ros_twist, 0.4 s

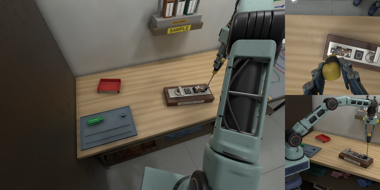R 661 -121 272, -3 -4 -100, -72 69 -1, 31. Base. Head 12 51. Camera -6 151 735, 61 13 -78, 21 -98 0

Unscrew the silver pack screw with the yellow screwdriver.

twist: {linear: {x: -0.003, y: -0.001, z: -0.013}, angular: {x: 0.00, y: -0.02, z: 0.00}}
gripper: {position: 0.000}
cmd_vel: {linear: {x: 0.000, y: 0.000}, angular: {z: 0.000}}
head: {pan: 0.00, tilt: 0.00}
